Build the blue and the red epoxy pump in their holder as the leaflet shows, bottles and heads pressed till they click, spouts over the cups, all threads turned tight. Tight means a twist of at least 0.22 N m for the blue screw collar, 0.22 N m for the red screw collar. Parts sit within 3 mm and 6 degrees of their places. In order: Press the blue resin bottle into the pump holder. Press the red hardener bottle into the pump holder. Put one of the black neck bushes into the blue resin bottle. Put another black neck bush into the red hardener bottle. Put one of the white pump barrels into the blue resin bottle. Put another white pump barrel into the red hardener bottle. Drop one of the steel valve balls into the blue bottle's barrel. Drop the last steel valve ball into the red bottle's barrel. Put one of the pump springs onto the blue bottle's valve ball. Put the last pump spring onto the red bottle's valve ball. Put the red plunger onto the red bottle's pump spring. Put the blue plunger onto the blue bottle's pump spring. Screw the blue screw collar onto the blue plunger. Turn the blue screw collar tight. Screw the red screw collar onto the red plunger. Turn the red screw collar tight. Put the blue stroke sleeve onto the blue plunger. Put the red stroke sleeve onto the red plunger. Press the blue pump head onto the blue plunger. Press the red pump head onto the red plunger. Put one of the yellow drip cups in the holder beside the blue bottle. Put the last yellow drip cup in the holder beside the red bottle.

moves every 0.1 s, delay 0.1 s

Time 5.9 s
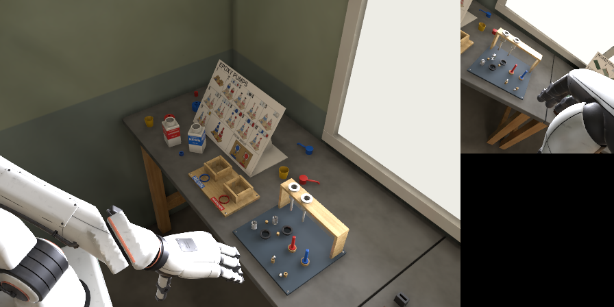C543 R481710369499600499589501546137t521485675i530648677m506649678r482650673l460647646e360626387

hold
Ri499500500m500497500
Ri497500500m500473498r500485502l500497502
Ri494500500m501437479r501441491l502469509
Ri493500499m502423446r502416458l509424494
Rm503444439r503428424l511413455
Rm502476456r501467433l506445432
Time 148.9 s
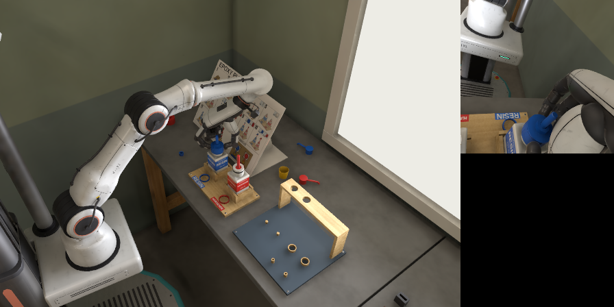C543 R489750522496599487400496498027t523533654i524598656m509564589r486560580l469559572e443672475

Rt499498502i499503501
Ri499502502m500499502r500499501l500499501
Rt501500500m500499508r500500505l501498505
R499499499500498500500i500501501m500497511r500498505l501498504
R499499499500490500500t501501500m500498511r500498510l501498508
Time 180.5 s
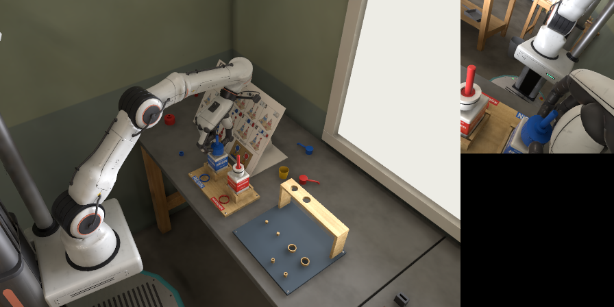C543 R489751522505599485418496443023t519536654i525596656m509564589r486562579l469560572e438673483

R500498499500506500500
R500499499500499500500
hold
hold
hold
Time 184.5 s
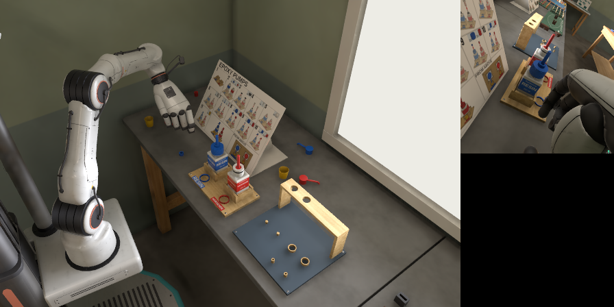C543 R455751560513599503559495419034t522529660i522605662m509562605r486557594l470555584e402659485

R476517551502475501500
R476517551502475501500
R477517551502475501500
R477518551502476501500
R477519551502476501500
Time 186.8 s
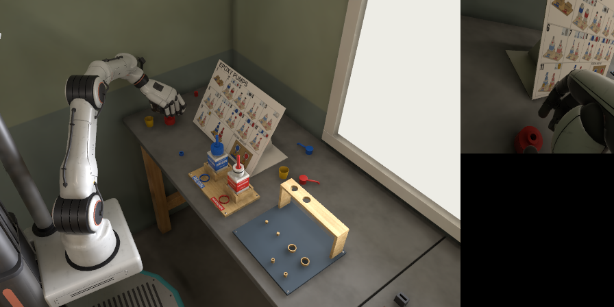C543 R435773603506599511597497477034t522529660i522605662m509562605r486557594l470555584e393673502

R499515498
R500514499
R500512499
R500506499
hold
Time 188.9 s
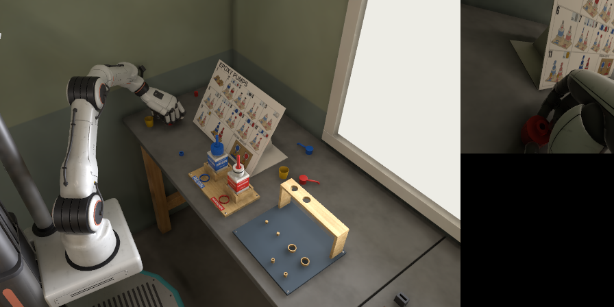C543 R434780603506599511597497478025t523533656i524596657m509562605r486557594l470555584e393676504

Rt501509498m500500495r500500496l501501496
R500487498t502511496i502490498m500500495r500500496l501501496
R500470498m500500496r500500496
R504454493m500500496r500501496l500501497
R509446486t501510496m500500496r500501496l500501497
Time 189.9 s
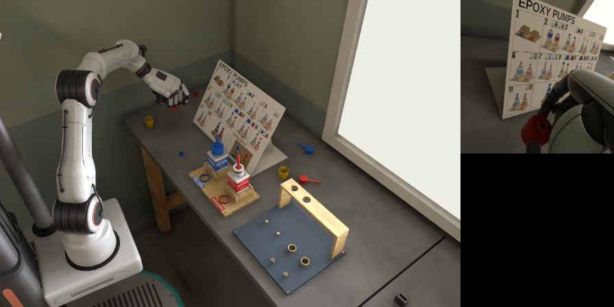C543 R446747586505599511598497480023t523535655i525596657m509563591r486558581l469559574e397655479

R535480449499499500500
R535484449499499500500
R535484448499499500500m500500499r499502499
R535484449499498499500
R535483449
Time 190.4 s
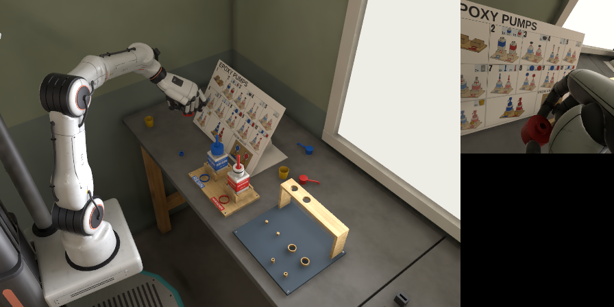C543 R463738561504599511599498483024t523535655i525596657m509564589r486560580l469560572e398647459

R535482449499499499500
R534482449499499500500
R534481449499499500500
R535480450499499499500
R535479450499499499500
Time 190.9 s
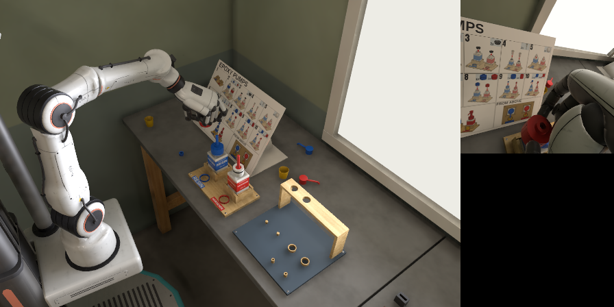C543 R481729534503599511599498487024t523535655i525596657m509564589r485561579l469560572e393643440

R534479450499499499500
R534483449500499499500
R535490449500498499500
R532508454
R526530463
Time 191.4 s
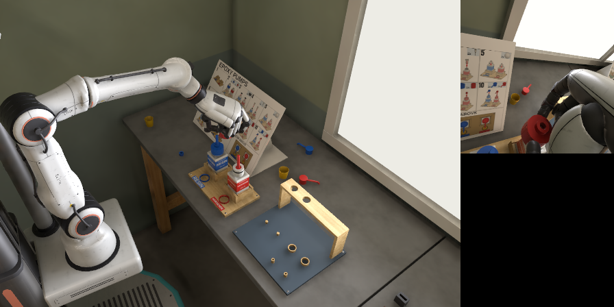C543 R502720504502599512600499491024t523535655i525596657m509564589r485561579l469560572e386644432

R516540476499500498500
R507537489
R501524497
hold
hold
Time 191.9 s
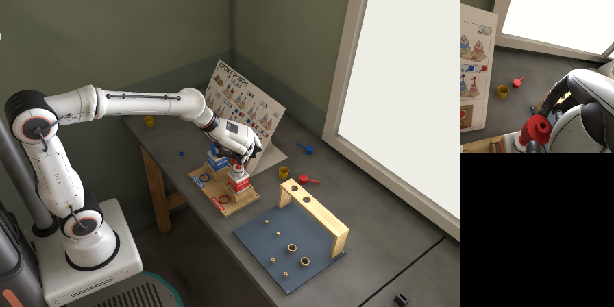C543 R508737495503599511600498492024t523535655i525596657m509564589r485561579l469560572e388643434

R499500500
hold
R500502501
R500504501501500499500
R500506501t502510497
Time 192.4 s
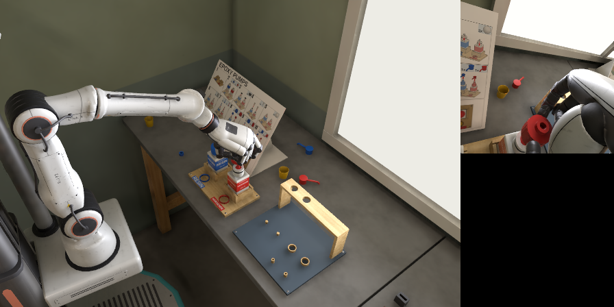C543 R508737495504599511600497491024t523535655i525596657m509564589r485561579l469560572e388643434

R500507500
R500511499
R500515498
R500515498
R500511499
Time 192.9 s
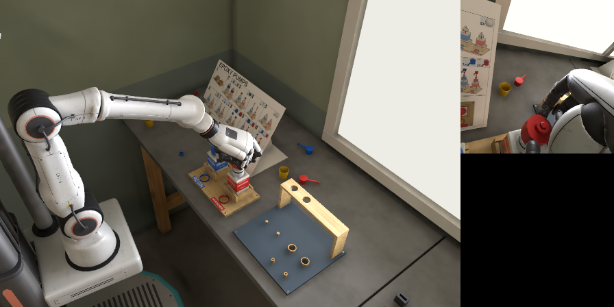C543 R508743496504599512600497492024t524535655i525596657m509564589r485561579l469560572e390643435

R499509499
R499508499
R500507499
R500505499
hold
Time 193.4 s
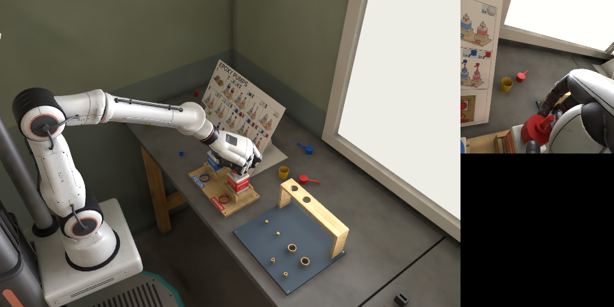C543 R508749495504599512600496492024t524535655i525596657m509564589r485561579l469560572e392643436

R499500500
hold
hold
R499500500500509500500
R499500500500520500500
R498500500500530500500
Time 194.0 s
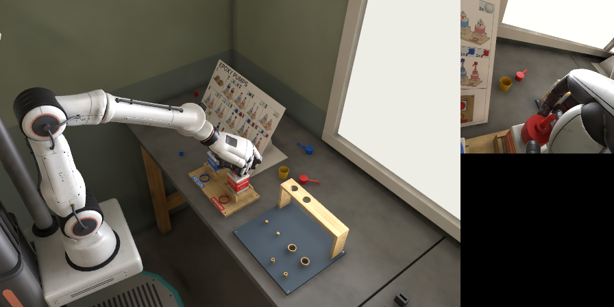C543 R508749495506599512598496482024t524535655i525596657m509564589r485561579l469560572e393643437

R498500500499536500500
R499500501499540500500
R499501501499542500500
R499501501499543501500
R499501501499544501500
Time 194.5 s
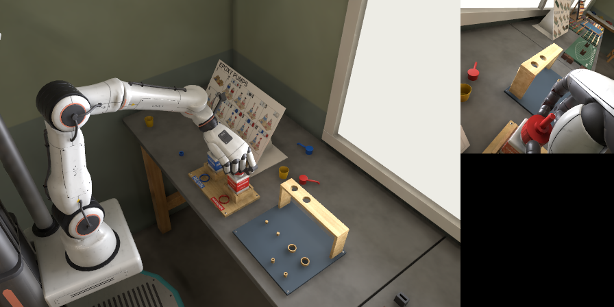C543 R508749495513599505563496422024t524535655i525596657m509564589r485561579l469560572e407646452

R499501501500545501500
R499501501500546501500
R500500501500546502500
R500501501500546502500
R500501500500546501500
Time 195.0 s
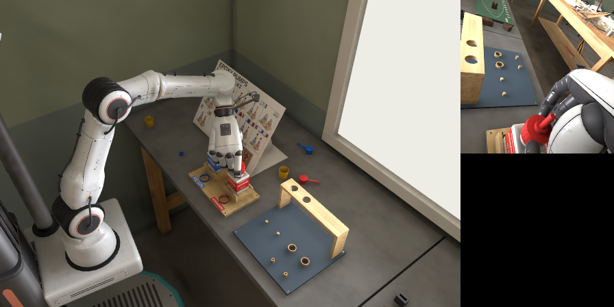C543 R508749495513599494482496402024t524535655i525596657m509564589r485561579l469560572e428659468

R500501500500546501500
R500501500501546501500
R500501500501546501500
R500501500501546501500
R501500500501545500500
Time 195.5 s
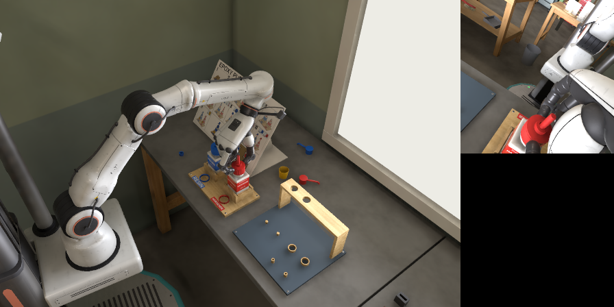C543 R507749495504599486413496450024t524535654i525596657m509564589r485561579l469560572e446672470

R500500499501541500500
R500500499502536500500
R500500499502528500500
R500500499502520500500
R500500499502511500500
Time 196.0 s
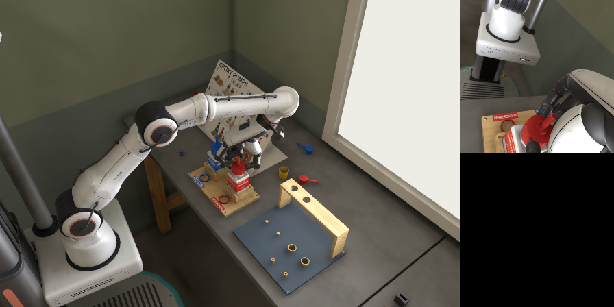C543 R507750495495599486401497514024t524535654i525595657m509564589r485561579l469560572e451673462

hold
R499499499501501500500
hold
R499500499t502507498i501493497
Rt501503499i500497499
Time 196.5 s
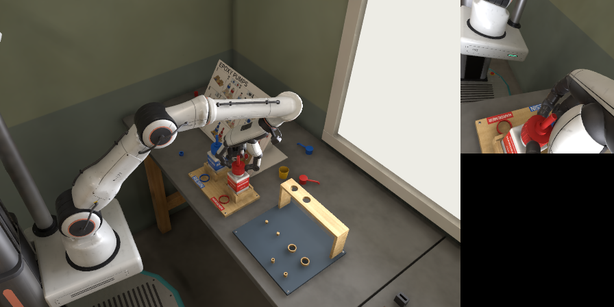C543 R507750495494599488402496521024t524535654i525595657m509564589r485561579l469560572e451672461

Rt500499500i500501500
Rt500499500
Rt500498500i500502500
Rt500498500i500502500
Rt498496504i499506502m500499503r500499502l500499502
Rt499497504m500499508r500500505
Rt500500501i499503501m500499508r500497508l500498506
Rt500502499m500500509r500499504l502497508
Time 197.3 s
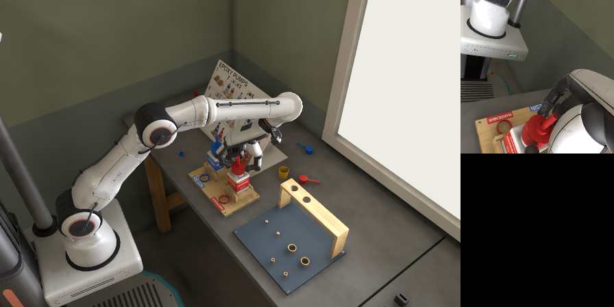C543 R507750495494599488402496521033t523529658i524602658m509563594r485561583l468559574e451672461

R499499499500498500500m500500508r501496506l501498505
R499499499500490500500m499499507r500498507l501500502
R499499500500480500500m499499505l500500502
R498499500500471499500r500500503
R497500500499464499500m500500501r500501501l500500502
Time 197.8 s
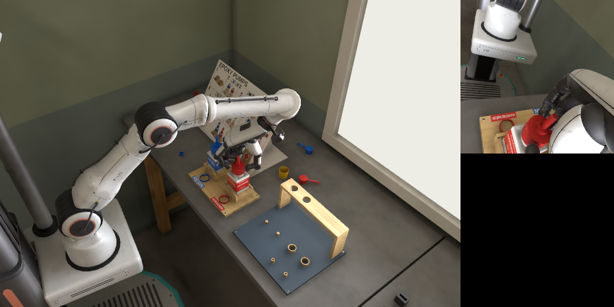C543 R507749495496599488400496500030t523531656i523602658m508562605r486557593l469556581e450673465

R497500499499457500500l501500502
R497500498499453500500r500500501
R498499498498452500500
R498499498498452499500l501499501
R498499498499451499500
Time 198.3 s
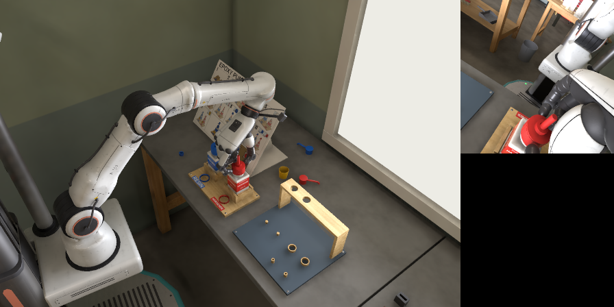C543 R507749495506599489427497432030t523531656i523602658m509562605r486557594l470556584e441668471

R498498498499451499500
R499498498499451499500
R499498497499451499500
R499498497500451499500
R499498498500452499500
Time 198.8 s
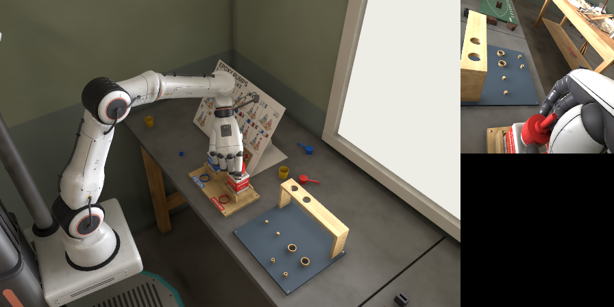C543 R508750495513599499521496402030t523531656i523602658m509562605r486557594l470555584e415650459

R500498498500453499500
R500498498500454499500
R500498498501455499500
R499498498501457499500
R499498498501463499500
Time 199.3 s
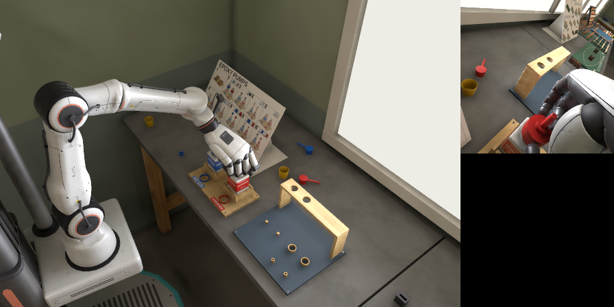C543 R508750495508599509589497454030t523531656i523602658m509562605r486557594l470555584e397644440

R500499498502467499500
R500499499502473499500
R500498499501478499500
R501498499501482499500
R501498498501485499500
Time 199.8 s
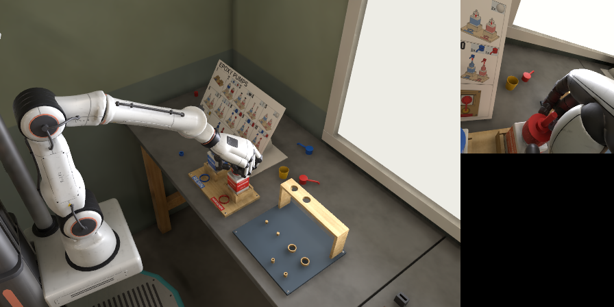C543 R507750496502599512600497506030t523531656i523602658m509562605r486557594l470555584e391643436

R500499498501486500500
R500499499501487500500
R501499499501488500500
R500499499501489500500
R500499500501488500500
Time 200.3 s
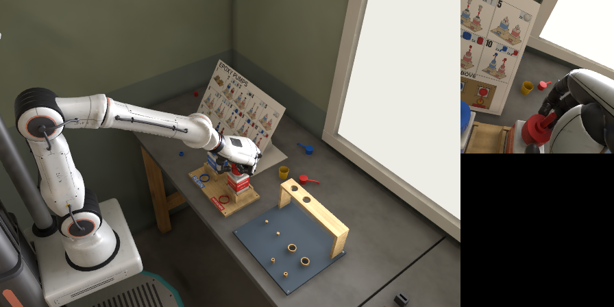C543 R507750495499599512596497529030t523531656i523602658m509562605r486557594l470555584e392643436

R500499500501487500500
R500500500501486500500
R500500499501484500500
R501499499501481500500
R501499500501479500500
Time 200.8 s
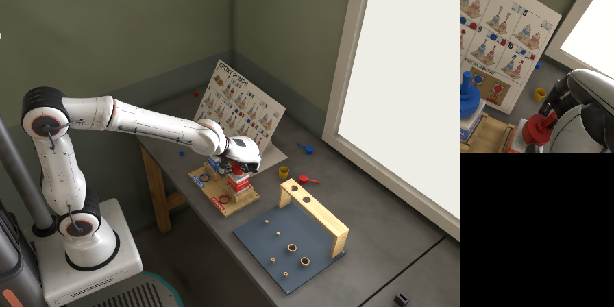C543 R507750495496599512583497556030t523531656i523602658m509562605r486557594l470555584e397644438

R500500500501475501500
R500499500501471501500
R501499500500466500500
R500500500500462501500
R500501500500458502500
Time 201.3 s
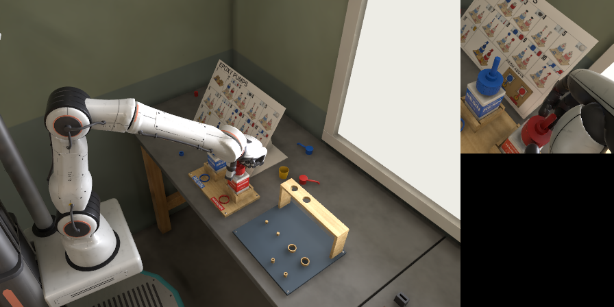C543 R507749496491599508541497591030t523531656i523602658m509562605r486557594l470555584e414647440

R500501500500455501500
R499501500500454502500
R498500500499454502500
R499500499499455502500
R498500500499458502500
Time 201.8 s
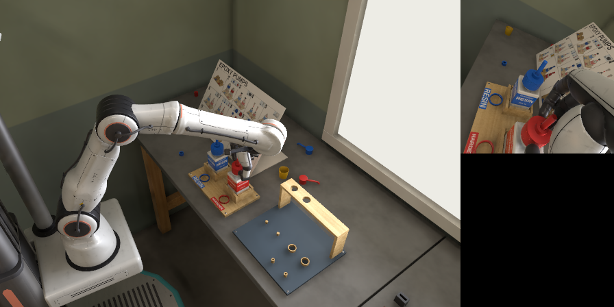C543 R507749496489599498458497590030t523531656i523602658m509562605r486557594l470555584e439659447

R498501500498465502500
R499501500498474502500
R499501499498486502500
hold
hold
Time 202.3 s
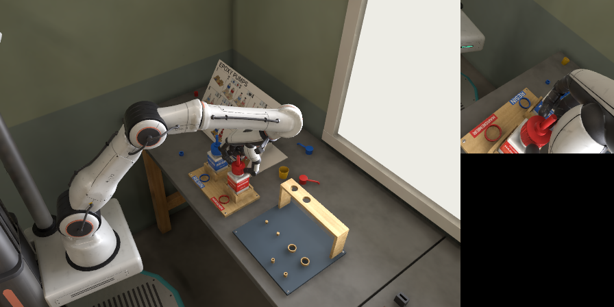C543 R507749496490599493420496560030t523531656i523602658m509562605r486557594l470555584e447666454

hold
hold
hold
Rt501504498i500496498
Rt501505498i500495498
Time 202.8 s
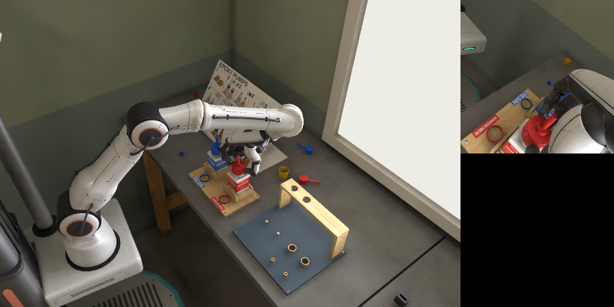C543 R507749495489599492420496560029t523532656i523601658m509562605r486557594l470555584e447666454

hold
Rt500498501i501495500
Rt500499501i500499500
Rt500503500i501496499m500500497r500501497l500500498
Rt501509498i501493497m500500495r500500496l501500496
Rt501510497i501491496r500500496
R499499499500503500500t501511496i501489497m500500495r500500496l501501496
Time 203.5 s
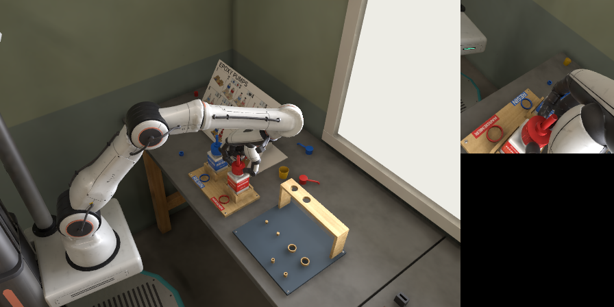C543 R507749495489599492420496560024t523534656i524597656m509562603r486557592l470555582e447666454

R500498499500513500500m501500496r500500496l501501496
R500498499500524500500m501500496r500500496
R500499498500534500500m500500496r500501496l500501497
R500498498500541499500m500500496r500501496l500501497
R500498498501545498500m500500496r500501496l500501497
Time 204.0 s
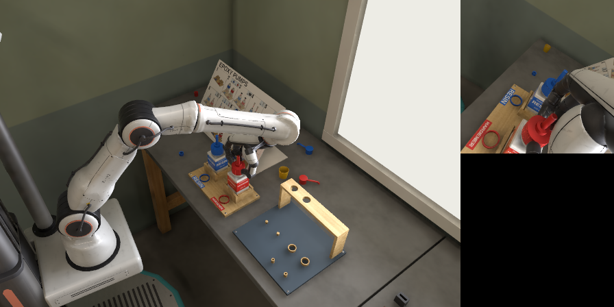C543 R507750496486599495451497587023t523535655i524596656m509562595r486557585l470557576e439658447

R499498498501547498500m500500496r499501496l500501497
R499498498501547498500
R499498498501546497500m500501497r499502498l500501499
R499498497500543497500
R499498498500540498500
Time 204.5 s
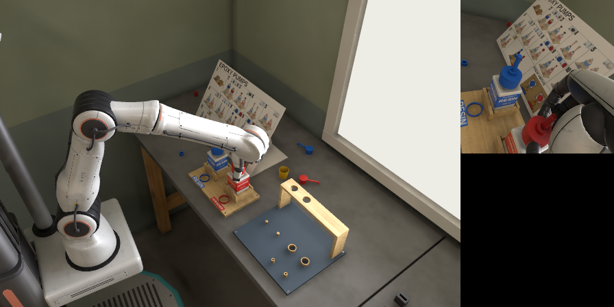C543 R507750496488599507535498594023t522535655i524595656m509563590r486559581l469559573e413646440

R499498498499536498500t502511496m500501500r500502499l500501499
R498498498499531497500
R498499498499526498500
R498499498499522499500
R499499498499519499500
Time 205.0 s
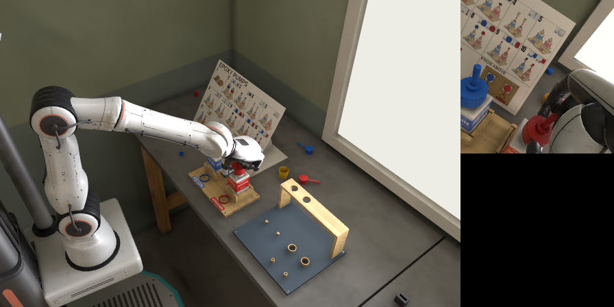C543 R508750496494599511580498561024t523535655i524596657m509564589r486561580l469560572e398644438

R499499499499516499500
R498499499499514499500
R498499499499513499500
R499499499499512499500
R499499498499512500500
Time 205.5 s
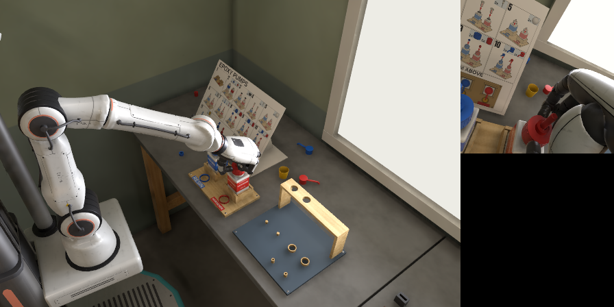C543 R508750496499599512595497532024t523535655i524596657m509564589r486561580l469560572e392643436

R499499499499512500500
R499499499499513500500
R498499499500513500500
R498499499500515500500
R498499499499517500500
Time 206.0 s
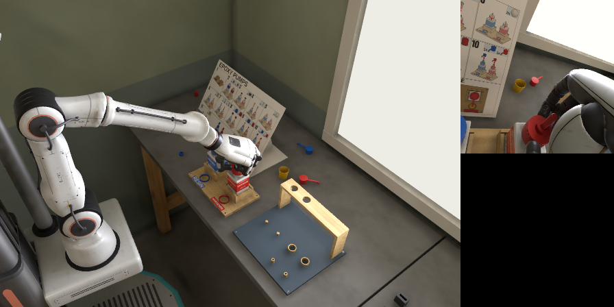C543 R508750496502599512600497508024t523535655i524596657m509564589r486561580l469560572e391643436

R498499499499521500500
R498499499499528500500
R498499499499534500500
R498499499499539500500
R498499499499543500500
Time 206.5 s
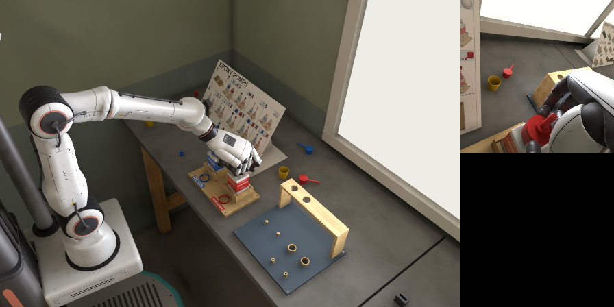C543 R508750495509599509591496458024t523535655i524596657m509564589r486561580l469560572e398644442

R498500500499545501500
R498500500499546501500
R498500500499547501500
R499500500500548502500
R499500500500548502500
